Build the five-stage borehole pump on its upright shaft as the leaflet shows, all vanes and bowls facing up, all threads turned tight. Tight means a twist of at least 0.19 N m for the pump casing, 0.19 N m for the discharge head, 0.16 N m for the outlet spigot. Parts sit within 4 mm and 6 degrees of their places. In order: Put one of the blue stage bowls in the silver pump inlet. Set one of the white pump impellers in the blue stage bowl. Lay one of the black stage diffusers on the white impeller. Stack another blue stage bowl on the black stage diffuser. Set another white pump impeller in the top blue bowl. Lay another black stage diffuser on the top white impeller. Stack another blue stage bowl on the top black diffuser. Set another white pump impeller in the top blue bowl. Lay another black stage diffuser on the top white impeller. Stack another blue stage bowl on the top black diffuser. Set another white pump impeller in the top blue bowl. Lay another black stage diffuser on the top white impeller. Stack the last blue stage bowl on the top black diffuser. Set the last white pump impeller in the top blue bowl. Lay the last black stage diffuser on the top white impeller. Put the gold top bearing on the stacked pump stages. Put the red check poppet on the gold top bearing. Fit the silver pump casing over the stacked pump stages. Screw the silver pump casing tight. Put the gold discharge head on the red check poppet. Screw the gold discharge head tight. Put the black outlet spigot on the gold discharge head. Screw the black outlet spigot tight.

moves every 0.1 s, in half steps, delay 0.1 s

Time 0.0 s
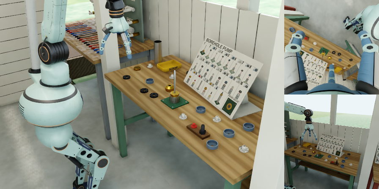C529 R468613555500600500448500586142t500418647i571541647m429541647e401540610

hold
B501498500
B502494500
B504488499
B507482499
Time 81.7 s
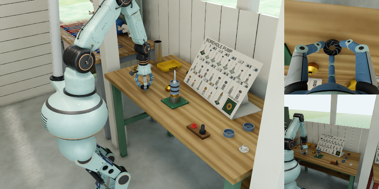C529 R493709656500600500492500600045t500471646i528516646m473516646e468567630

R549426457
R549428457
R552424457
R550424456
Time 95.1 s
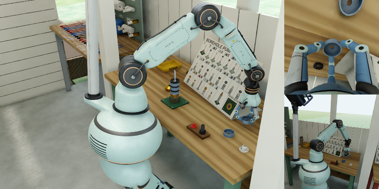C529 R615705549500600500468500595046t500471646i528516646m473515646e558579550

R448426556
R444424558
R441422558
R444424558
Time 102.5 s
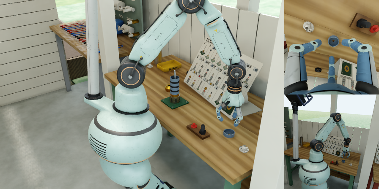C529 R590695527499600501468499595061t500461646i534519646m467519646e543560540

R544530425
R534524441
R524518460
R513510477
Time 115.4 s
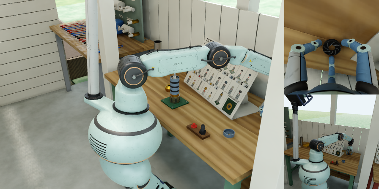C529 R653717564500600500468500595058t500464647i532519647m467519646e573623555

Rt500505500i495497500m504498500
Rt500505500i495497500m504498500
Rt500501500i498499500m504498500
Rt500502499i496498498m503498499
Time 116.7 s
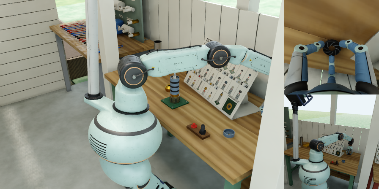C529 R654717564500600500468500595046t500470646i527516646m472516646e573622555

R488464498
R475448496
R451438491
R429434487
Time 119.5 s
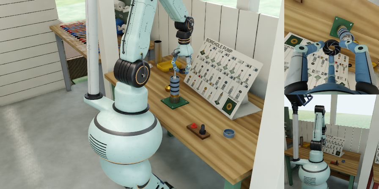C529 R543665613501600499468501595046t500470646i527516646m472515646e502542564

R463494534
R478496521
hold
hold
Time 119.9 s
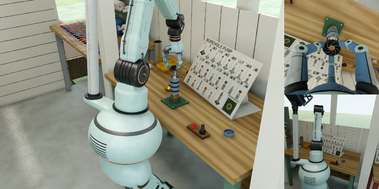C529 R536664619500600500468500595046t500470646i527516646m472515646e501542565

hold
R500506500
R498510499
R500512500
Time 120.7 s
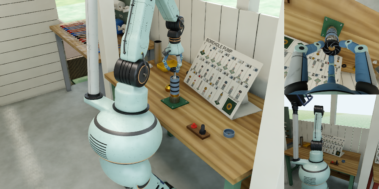C529 R535667619500600500468500595046t500470646i527516646m472515646e502543567

R500540500
R500540500
R500532500
R500520500i489492496m512493496
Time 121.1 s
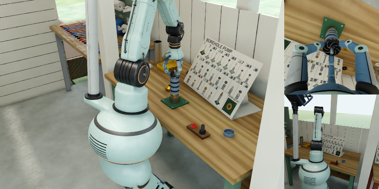C529 R535674619500600500468500595046t500470646i527516646m472515646e505546571

R500510500
hold
hold
R500498500t500508497i491495497m508495497
R500494500t500503499i497498499m503498499
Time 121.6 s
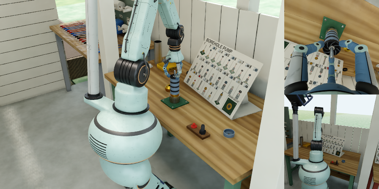C529 R535677619500600500468500595046t500470646i527515646m473516646e506547573

R500484500t500499500i501501500m499500500
R500472500t500497500i503501500m497501500
R500456500t500495500i504502500m496502500
R500446500t500484500i513508500m487508500
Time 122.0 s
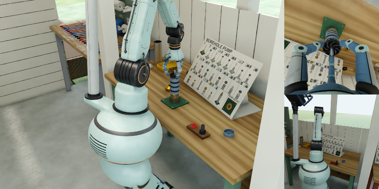C529 R535673619500600500468500595051t500467646i530516647m470517646e504544569

R500454500t500487500i511507500m490506500
R500474500i507505500
R500488500
hold
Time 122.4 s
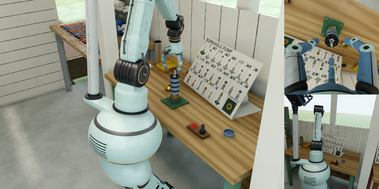C529 R535665619500600500468500595076t500454646i540523647m460523646e501542565

hold
hold
B500501500
B501504500
B502508500
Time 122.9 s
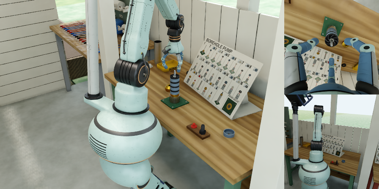C529 R535664619500600500468500595076t500454646i540523647m460523646e501542565

B503512500
B504515500
B504519501
B505522501
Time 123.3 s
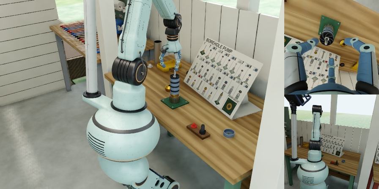C529 R532664624500600500468500595076t500454646i540523647m460523646e499542569

B506526501
B507528500
B508530500
B508532501
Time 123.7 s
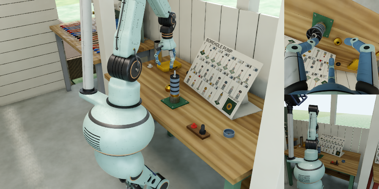C529 R525664636500600500468500595076t500454646i540523647m460523646e491542582

B508535501
B509537501
B510538501
B509538501
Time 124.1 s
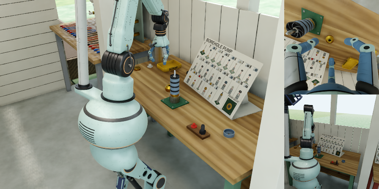C529 R516664650500600500467500594076t500454646i540523647m460523646e483542596

B509539501
B509538501
B510538501
B509537501
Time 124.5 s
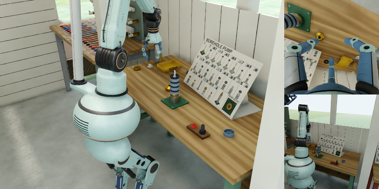C529 R508664663500600500467500594076t500454646i540523647m460523646e476542607

B509536501
B508535501
B508532501
B507529500
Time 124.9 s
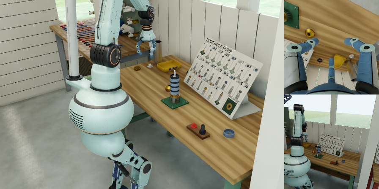C529 R500664677500600500467500594076t500454646i540523647m460523646e467542621

B507527500
B506524501
B505521501
B504518500
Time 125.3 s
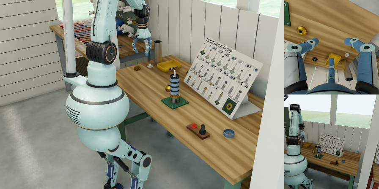C529 R494664687500600500467500594076t500454646i540523647m460523646e461542631

B503514500
B503510500
B502506500
hold
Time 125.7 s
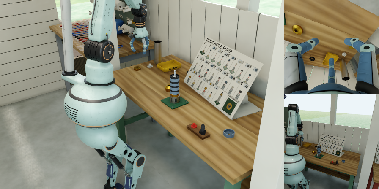C529 R491664692500600500467500594076t500454646i540523647m460523646e457542637

hold
R501500496
R506500489
R513500480
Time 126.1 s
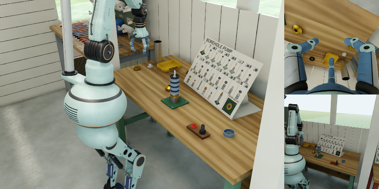C529 R491664691500600500467500594076t500454646i540523647m460523646e457542637

R525500461500502500500
R536500445
R548500426
R557500412
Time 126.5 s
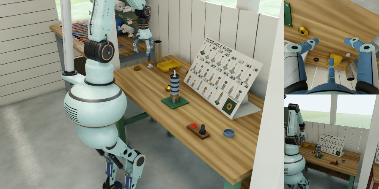C529 R497664682500600500467499595076t500454646i540523647m460523646e457542634

R563500404500502500500
R563500404498502499500
R563500404
R563502404498502499500
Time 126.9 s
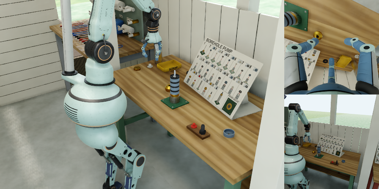C529 R510664661499600501468499595076t500453646i540523647m460523646e458540628

R562502406
R563500404
R563500404
R562502406497502498500
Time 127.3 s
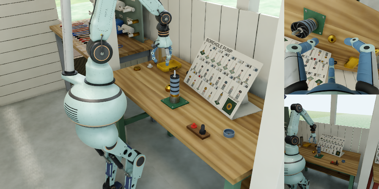C529 R523664641499600501469498595076t500453646i540523647m460523646e462541625

R563502407
R562504406
R563510404
R563516404498502499500
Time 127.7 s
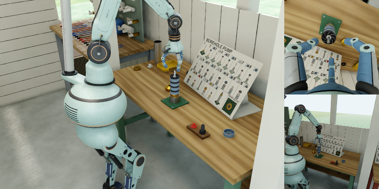C529 R538665618500600501470499595076t500453646i540523647m460523646e474544620

R562520406
R561526408
R561532410497502500500
R561538410
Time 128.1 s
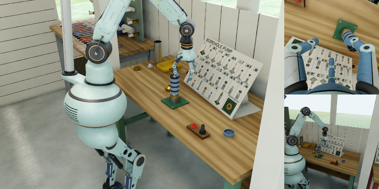C529 R551671598499600501471499596076t500453646i540523647m460523646e488551613

R560542412498502499500
R560548412
R558550414
R557550415
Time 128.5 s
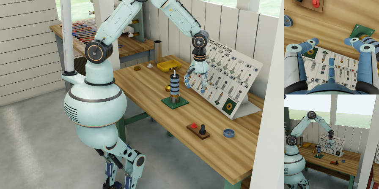C529 R562679581499600501472499596076t500453646i540523647m460523646e498559605

R556550417497502498500
R557550415
R557550415498502499500
R557550415
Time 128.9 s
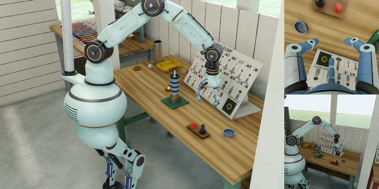C529 R574689563499600500473499596076t500453646i540523647m460523646e510573594

R557552415500502497500
R556550417
R548542430
R539534444
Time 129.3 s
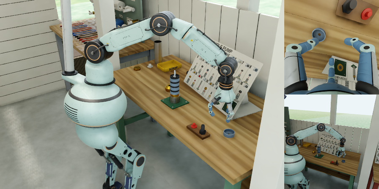C529 R585700545499600501474499597076t500453646i540523647m460523646e518592582

R527524463498502499500
R516516477
R507506491
hold
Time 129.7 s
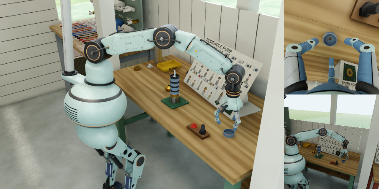C529 R590704537499600501475499597076t500453646i540523647m460523646e521606575

hold
hold
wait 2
R502500501
hold
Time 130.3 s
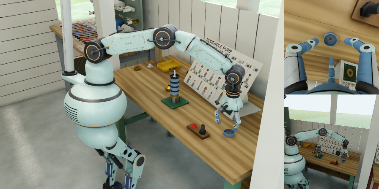C529 R590704537500600500475500597076t500453646i540523647m460523646e521606575

hold
hold
R499524494t500505500i496497500m504498500
R499544489
R500552490t500505500i496498500m504498500
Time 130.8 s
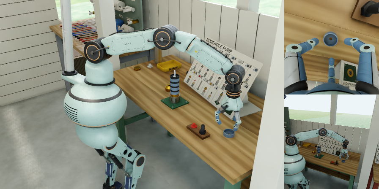C529 R591706537500600500475500597075t500454646i539523647m460523646e521608575

R501546493t500505500i495498500m504498500
R500534497t500505500i495498500m504498500
R500518500t500505500i496497500m504498500
R500508500t500505500i496497500m504498500
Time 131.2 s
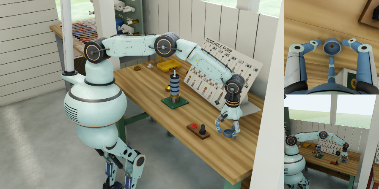C529 R590716535499600500475499597063t500461647i534520647m465520646e522615573

R500502500t500505500i496497500m504498500
Rt500505500i495498500m504498500
Rt500505500i495498500m504498500
Rt500505500i495498500m504498500
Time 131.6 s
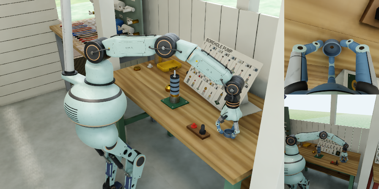C529 R590716536500600500475500597051t500467647i529517647m470518646e522616573

Rt500501500i498499500m501499500
Rt500504498i494496497m506496498
Rt500508497i489493495m511494496
Rt500510497i487492495m513493496
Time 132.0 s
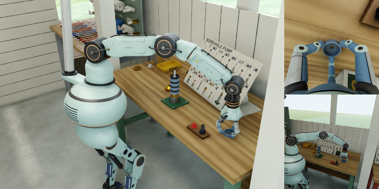C529 R590716536500600500475500597048t500469646i527516647m471517647e522616573

Ri488493496m513493496
R500494500
R500486500t500509497
R498472503
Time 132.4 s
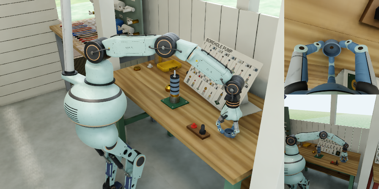C529 R591715536500600500475500597046t500470646i527515646m472516646e522615574

R493460512
R481452533
R471448556
R461448571
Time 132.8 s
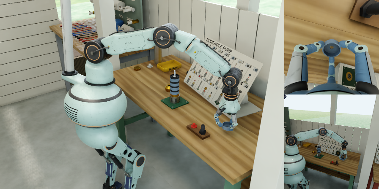C529 R587706542500600500475500597046t500470646i527515646m472516646e520600579

R457448580
R454448584
R454446584
R454446586
